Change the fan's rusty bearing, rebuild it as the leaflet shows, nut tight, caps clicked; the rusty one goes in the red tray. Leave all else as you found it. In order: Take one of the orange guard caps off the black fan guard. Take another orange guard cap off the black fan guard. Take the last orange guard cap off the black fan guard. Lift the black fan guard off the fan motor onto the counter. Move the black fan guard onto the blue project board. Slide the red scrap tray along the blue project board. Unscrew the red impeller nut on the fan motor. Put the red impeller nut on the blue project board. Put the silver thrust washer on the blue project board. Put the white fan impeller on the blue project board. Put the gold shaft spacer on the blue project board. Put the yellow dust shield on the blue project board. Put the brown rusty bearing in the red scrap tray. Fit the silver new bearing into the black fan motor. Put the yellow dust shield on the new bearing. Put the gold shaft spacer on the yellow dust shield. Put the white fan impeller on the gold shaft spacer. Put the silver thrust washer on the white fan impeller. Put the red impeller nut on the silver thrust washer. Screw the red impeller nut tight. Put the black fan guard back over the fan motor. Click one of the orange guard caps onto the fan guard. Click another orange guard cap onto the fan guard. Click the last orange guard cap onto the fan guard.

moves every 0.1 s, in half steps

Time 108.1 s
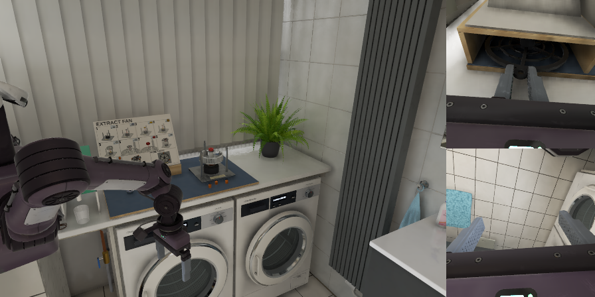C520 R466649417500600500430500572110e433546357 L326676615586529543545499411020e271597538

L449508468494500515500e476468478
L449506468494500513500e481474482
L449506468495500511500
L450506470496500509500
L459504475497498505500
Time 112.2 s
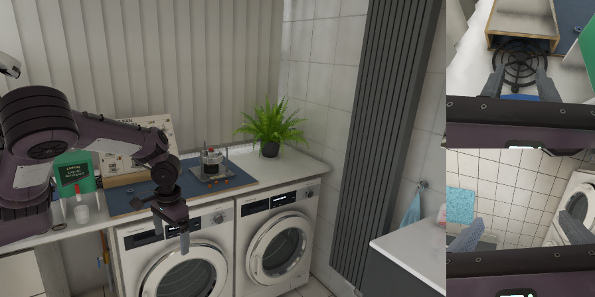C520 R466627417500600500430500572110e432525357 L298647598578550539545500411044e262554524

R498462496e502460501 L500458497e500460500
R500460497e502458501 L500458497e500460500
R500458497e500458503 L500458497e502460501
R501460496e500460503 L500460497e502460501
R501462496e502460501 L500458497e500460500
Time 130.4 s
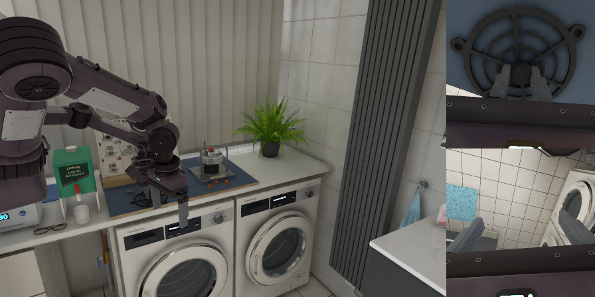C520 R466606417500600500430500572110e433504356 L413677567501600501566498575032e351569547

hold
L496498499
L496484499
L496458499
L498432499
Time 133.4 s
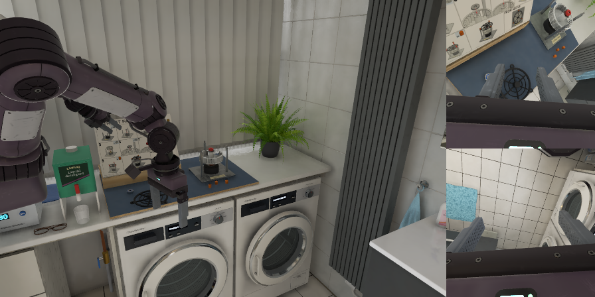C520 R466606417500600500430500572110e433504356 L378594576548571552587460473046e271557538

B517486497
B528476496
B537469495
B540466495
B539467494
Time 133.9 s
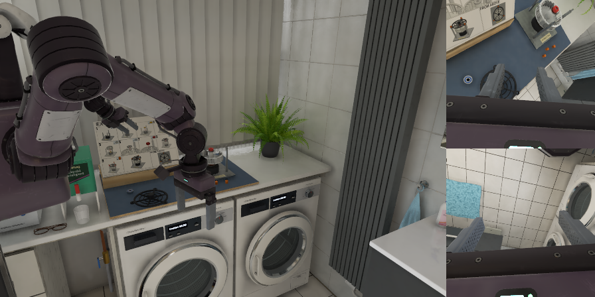C520 R487607414500600500431500573110e453504355 L401595575549571551587460472046e294556539

B533473495
B523481497
B511491499
B503498500
B503500500
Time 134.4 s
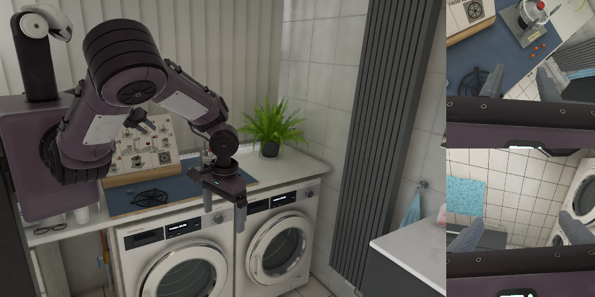C520 R501606412500600500432500573110e465504352 L417594574550571551587460471046e308558538

B508499500
B514498499
B520496499
B524495499
B527495500
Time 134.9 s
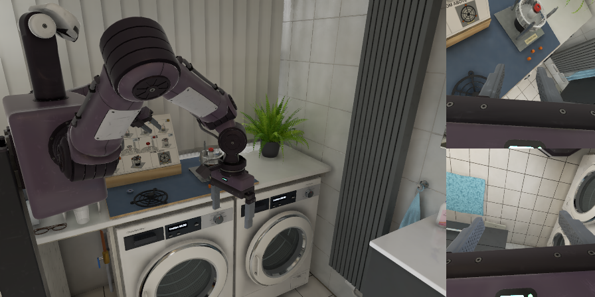C520 R509607417500600500432500574110e473504358 L425595579550571550587460471046e317556544

B530495500
B534494500
B537493499
B540493499
B543492499
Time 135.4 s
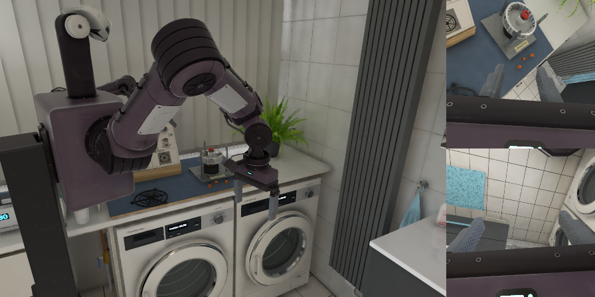C520 R525606425500600500432500574110e491504366 L442594587550571550587459471046e335557553

B546492499
B548491499
B550491499
B551491499
B553491499
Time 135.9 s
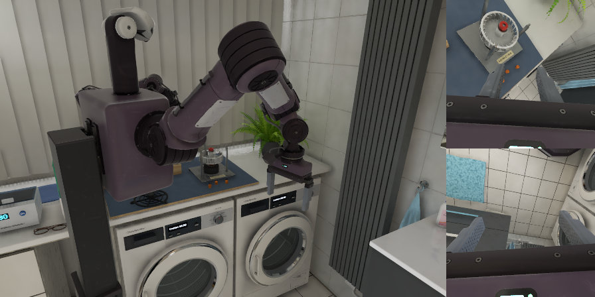C520 R550606437500600500433500574110e515504378 L467594600550571550587460470046e360557565

B553490499
B553490499
B553491499
B554491499
B553490499
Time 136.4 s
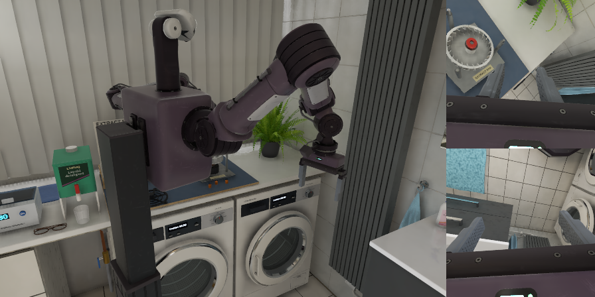C520 R577606451500600500433500574110e541504391 L495595613550571550586460470046e387557579

B552490499
B549491499
B548492499
B546492499
B543492499
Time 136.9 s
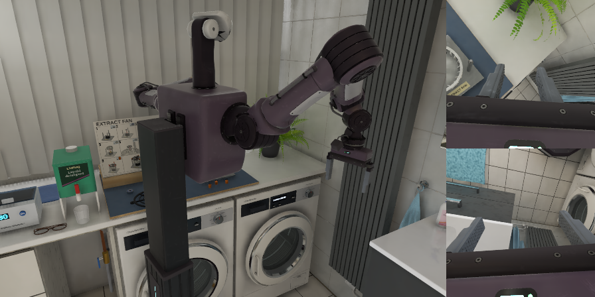C520 R600606462500600500433500574110e566504403 L518594624550571550586460470046e412557592

B540493499
B538493499
B534494500
B530495500
B527495499
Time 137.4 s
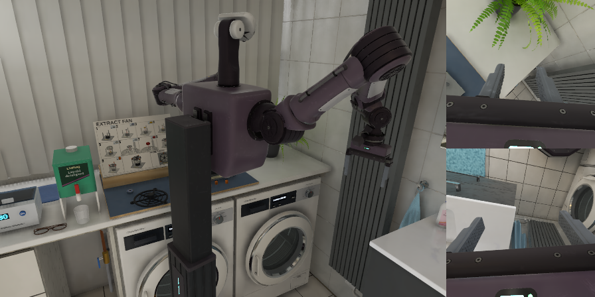C520 R620607472500600500433500575110e584504412 L540595635550571549586460469046e431557601

B523495499
B518497500
B514498500
B510498500
B505499500
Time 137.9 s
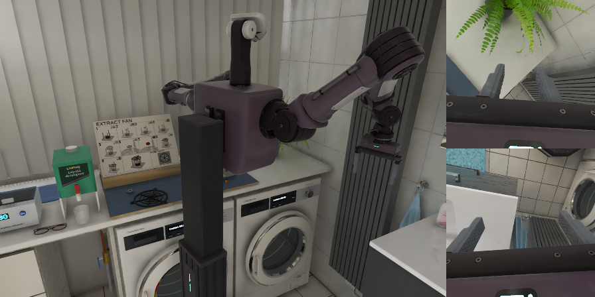C520 R629606476500600500434500575110e593504416 L548595639551571549586460469046e440557605

hold
hold
hold
hold
hold
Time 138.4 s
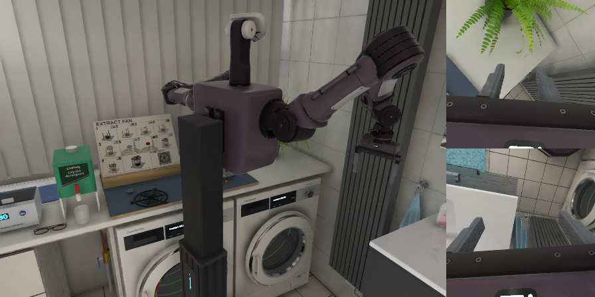C520 R629606476500600500434500575110e593504417 L548594639551571549586460469046e440557606

hold
L498498499
L494496501500498500500
L492496504500496497500
L491496509498492496500
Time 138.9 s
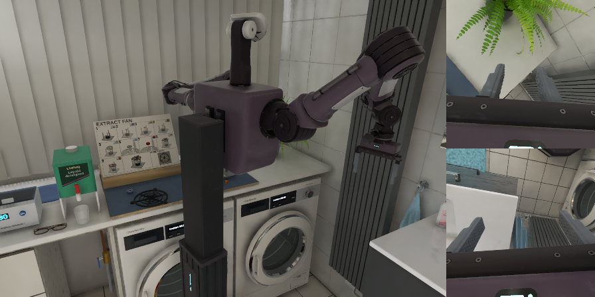C520 R629606476500600500434500575110e593504417 L548594640550570550586459471046e440557605

L491498513498490496500
L490498517498488496500
L486496520498486496500
L484494523496484495500e499490502
L480494528495482494500e497490500
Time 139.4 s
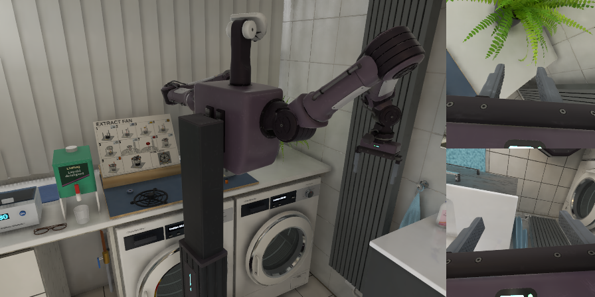C520 R629606476500600500434500575110e593504417 L545594645547570554587455481046e439556605

L476494530496480492500e498492499
L474492533499478492500e497494498
L472490536497476490500e498490499
L469488540497474490500e498492499
L467490540497472490500e500494500
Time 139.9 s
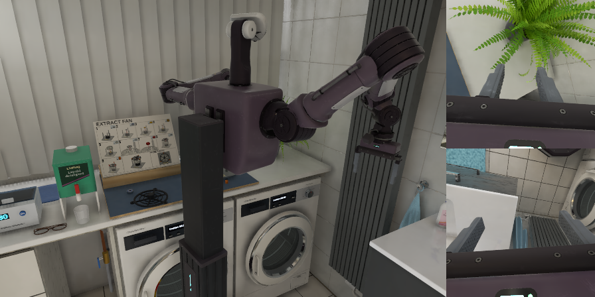C520 R629606476500600500434500575110e593504417 L538592656540569561585447504046e438555604

L464486541498472489500e498490499
L460486543498472489500e497488498
L460484543498470489500e501488498
Re504496505 L459480544501468488500e500486500
L457478543502468487500e501486498
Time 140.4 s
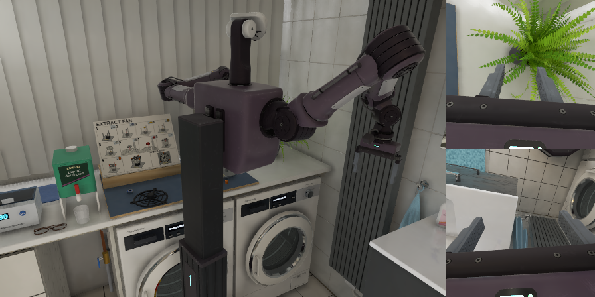C520 R629606476500600500434500575110e593504417 L528588668528566569574439528046e436552603

Re501500506 L457478543502468487500e500486500
L458474541502470487500e504484501
L458472539503470485500e505482503
L458470539506470485500e505482503
L462468537506470485500e506482502
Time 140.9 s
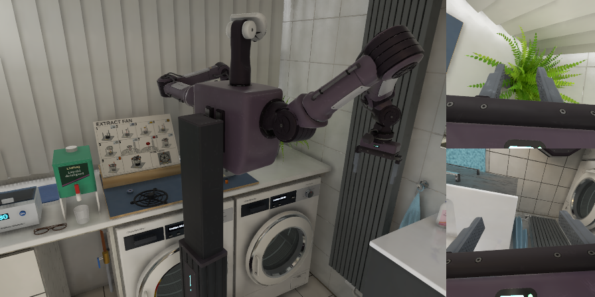C520 R629606476500600500434500575110e593504417 L516581681515561578554429545046e436547602

L466466534506472485500e510486507
L467466533506472485500e511486508
L471466531507474483500e509480504
L475466529509476484500e511484505
L479466527509478484500e515490510
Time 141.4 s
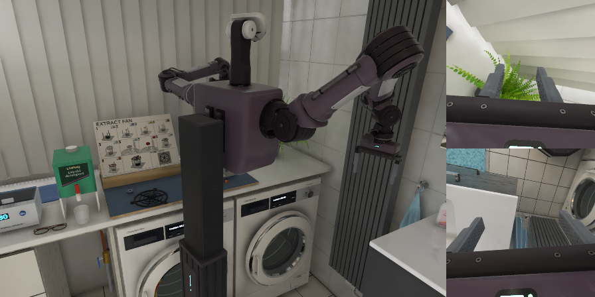C520 R629606476500600500434500575110e593504417 L508572691503555584529420552046e438541602

L481466523509478484500e516490512
L485468521509480484500e514486508
L489470519508482486500e516488509
L493472517508484486500e518494513
L495476514508484486500e516496512
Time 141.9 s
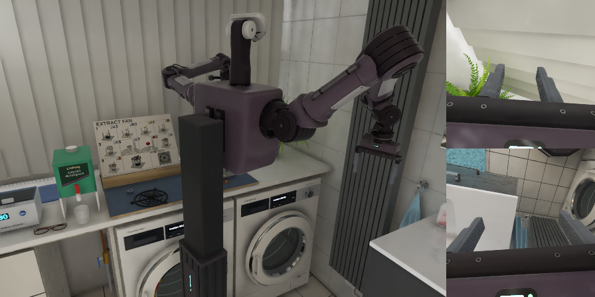C520 R629606476500600500434500575110e593504417 L505564698495549587507413549046e441538604

L496476512506486485500e516492509
L499478512506488485500e516492509
L500480510508488486500e516492509
L500484507506490487500e514490508
L503486507505492489500e514492508
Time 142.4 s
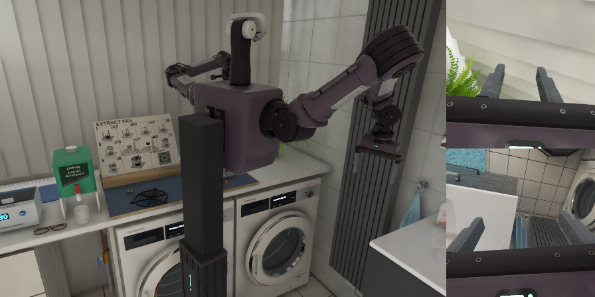C520 R629606476500600500434500575110e593504417 L505559702490545589489411544046e445536607

L503488507504492491500e515490506
L502492504504492491500e512490504
L503490502503494492500e513496506
L502490501503496492500e508494503
L500496500502496494500e508494503
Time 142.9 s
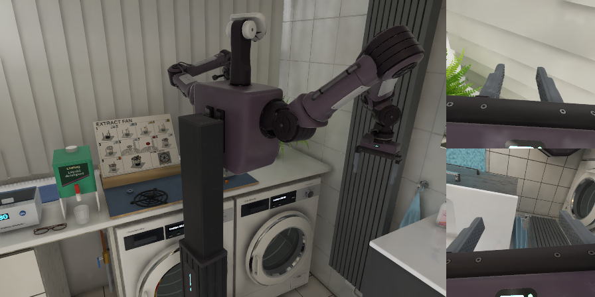C520 R629606476500600500434500575110e593504417 L506557704488543589479411540046e448535608

L501494498502498497500
L500496497501498498500
L500496497
hold
L498498496
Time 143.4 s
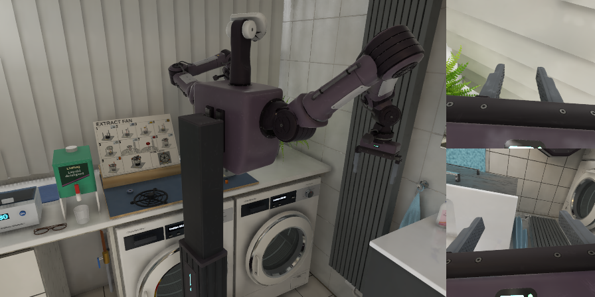C520 R629606476500600500434500575110e593504417 L507557705488543590477411539046e448535608

hold
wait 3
L496498495
hold
hold
hold
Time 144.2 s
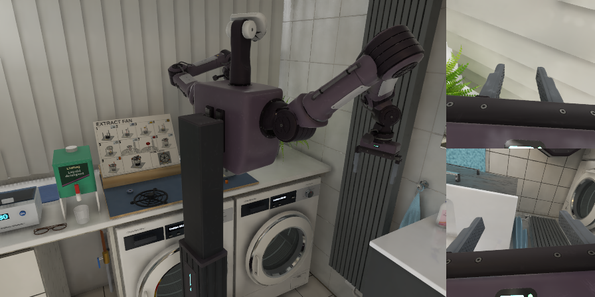C520 R629606476500600500434500575110e593504417 L506557704488543590477411539046e448535608

L500496497
L502496501500502493500
L507492505499506484500e491512499
L512488511497510476500e488514496
L518484516499512470500e488514496
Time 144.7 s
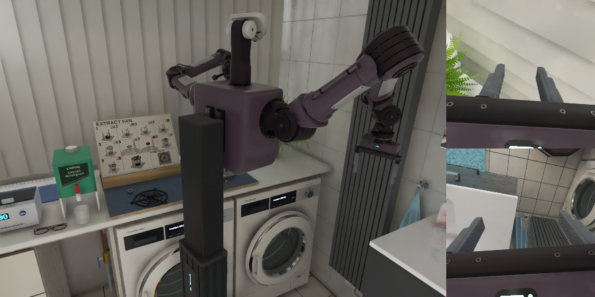C520 R629606476500600500434500575110e593504417 L509555707498545589467415542046e446538608

L524478517500514468500e486514492
L525474513501516471500e490514497
L520478507502512480500e492510497
L512488501503506490500
hold
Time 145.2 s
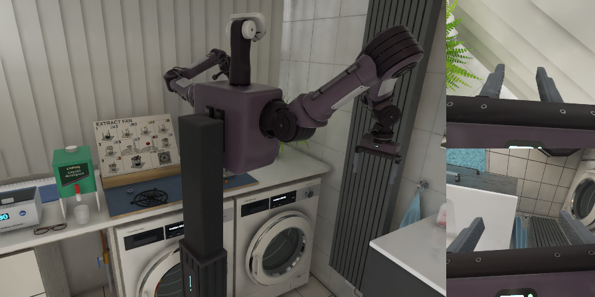C520 R629606476500600500434500575110e593504417 L514551710515543589455423545046e443541607

hold
L499496494
hold
L492504494
L483520490504496505500e495530504
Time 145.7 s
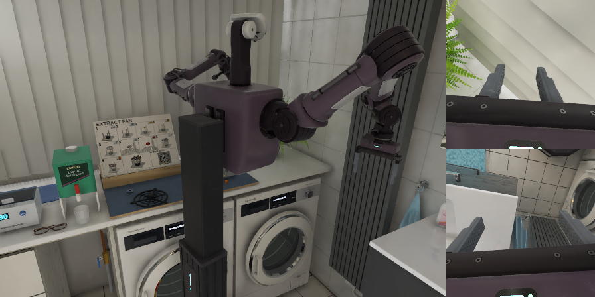C520 R629606476500600500434500575110e593504417 L514551710515542589456422544046e443543607

L476532485505490511500e492514497
L460548491502482521500e502524504
L445564498497474528500e522570521
L436572504489470526500e541598529
L431574507481470523500e549594528
